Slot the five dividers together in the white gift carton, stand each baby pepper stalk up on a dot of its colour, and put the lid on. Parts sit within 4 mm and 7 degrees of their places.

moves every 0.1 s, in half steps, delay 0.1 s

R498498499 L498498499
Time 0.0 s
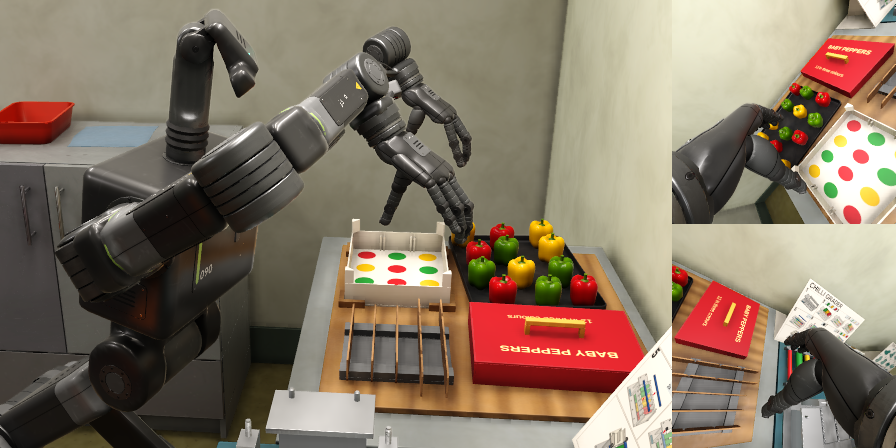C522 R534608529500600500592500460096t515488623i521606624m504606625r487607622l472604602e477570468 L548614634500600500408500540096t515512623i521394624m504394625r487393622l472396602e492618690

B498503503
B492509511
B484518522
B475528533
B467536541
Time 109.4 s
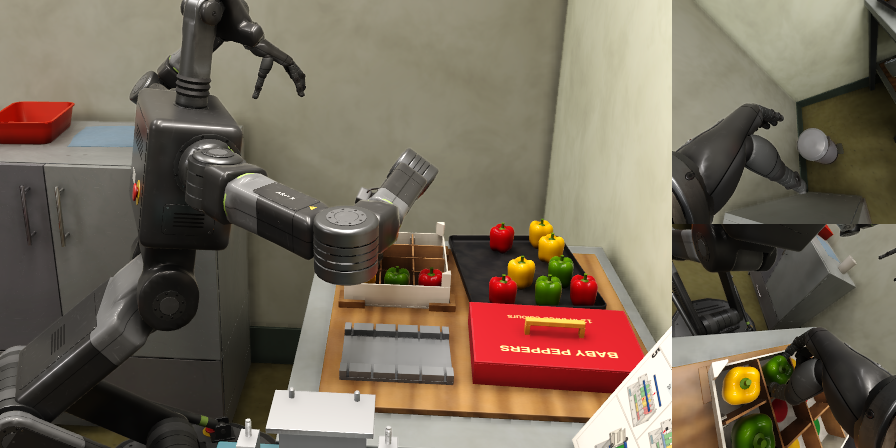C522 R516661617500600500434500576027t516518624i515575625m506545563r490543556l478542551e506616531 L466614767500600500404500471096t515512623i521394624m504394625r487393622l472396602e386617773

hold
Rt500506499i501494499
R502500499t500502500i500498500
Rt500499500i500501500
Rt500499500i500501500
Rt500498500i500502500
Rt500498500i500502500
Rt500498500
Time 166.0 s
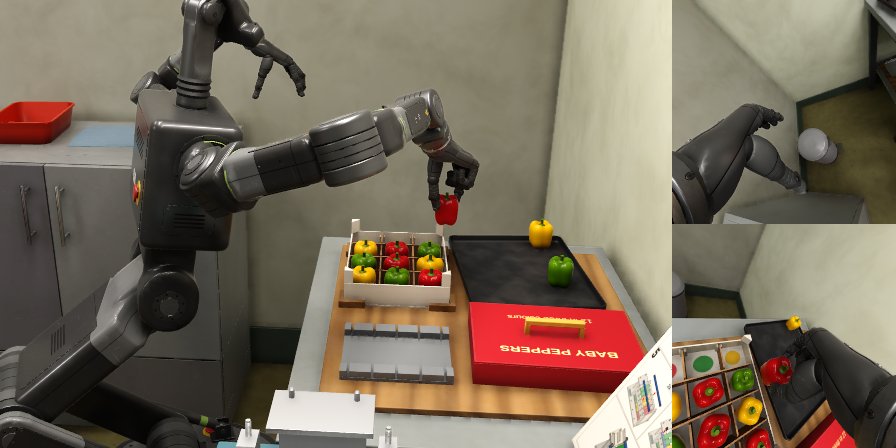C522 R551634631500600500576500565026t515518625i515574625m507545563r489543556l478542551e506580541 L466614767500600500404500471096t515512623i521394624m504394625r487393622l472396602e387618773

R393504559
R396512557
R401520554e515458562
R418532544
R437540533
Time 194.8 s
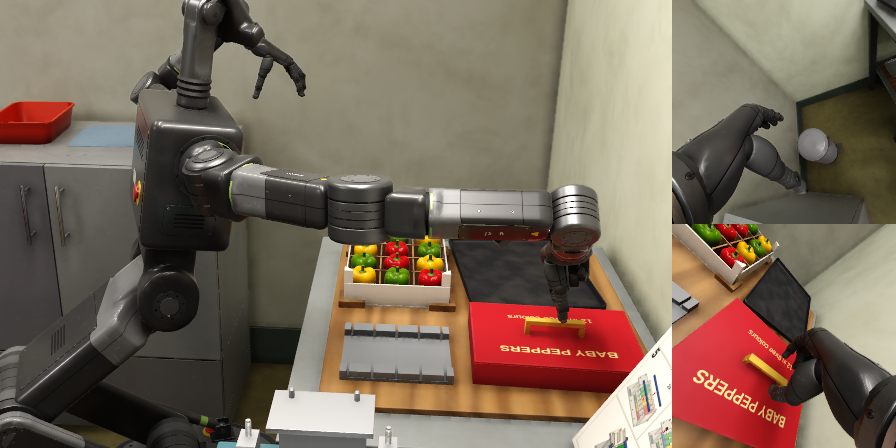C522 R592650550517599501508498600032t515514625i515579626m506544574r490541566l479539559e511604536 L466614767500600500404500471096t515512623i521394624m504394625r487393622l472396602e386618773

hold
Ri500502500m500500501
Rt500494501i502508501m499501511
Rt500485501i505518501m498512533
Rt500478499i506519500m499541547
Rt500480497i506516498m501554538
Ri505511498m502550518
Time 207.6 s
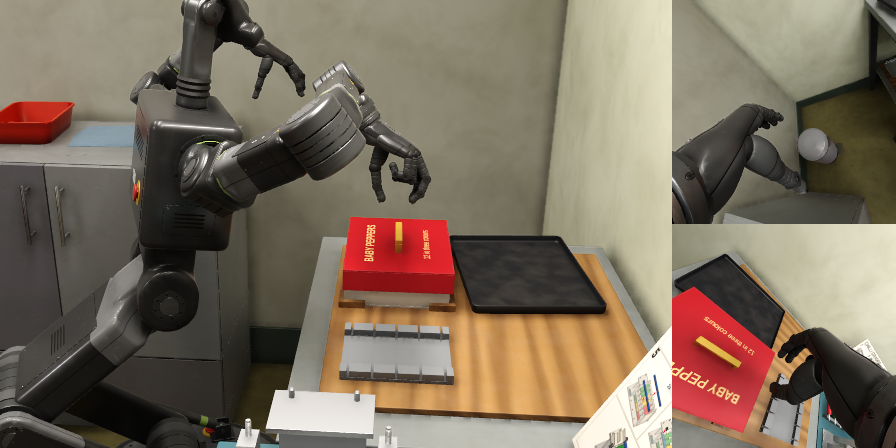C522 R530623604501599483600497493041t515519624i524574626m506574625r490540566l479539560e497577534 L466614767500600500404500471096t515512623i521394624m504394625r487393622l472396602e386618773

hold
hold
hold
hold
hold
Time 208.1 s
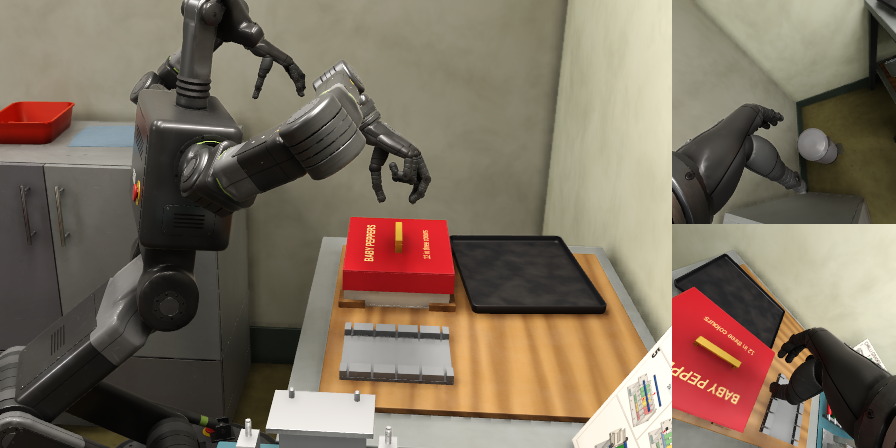C522 R530623604501599483600498493041t515519624i524574626m506574625r490540566l479539560e497577534 L466614767500600500404500471096t515512623i521394624m504394625r487393622l472396602e386618773

hold
hold
hold
hold
hold
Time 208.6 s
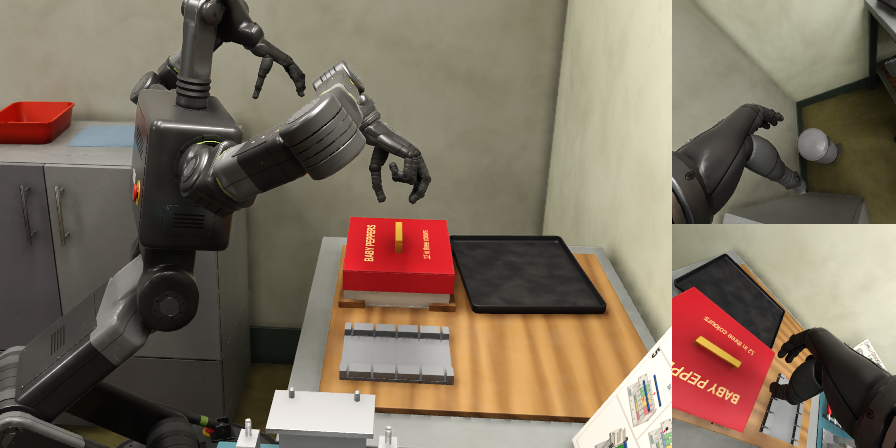C522 R530623604501599483600498493041t515519624i524574626m506574625r490540566l479539560e497577534 L466614767500600500404500471096t515512623i521394624m504394625r487393622l472396602e386618773

done
